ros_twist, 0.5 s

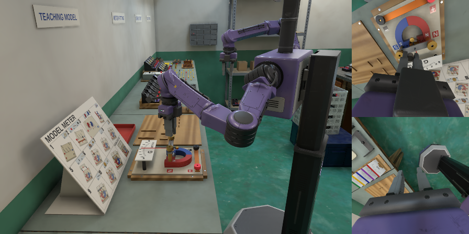R 420 -245 244, 0 0 -100, -97 -22 0, 35. L 351 447 132, 1 -1 -100, -4 100 -1, 17. Base. Camera -219 1217 558, 54 -76 -35, -82 -57 -2

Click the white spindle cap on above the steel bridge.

right_twist: {linear: {x: 0.000, y: 0.000, z: 0.000}, angular: {x: 0.00, y: 0.00, z: 0.00}}
right_gripper: {position: 0.035}
left_twist: {linear: {x: -0.005, y: 0.006, z: -0.023}, angular: {x: 0.00, y: 0.00, z: 0.00}}
left_gripper: {position: 0.000}
cmd_vel: {linear: {x: 0.000, y: 0.000}, angular: {z: 0.000}}
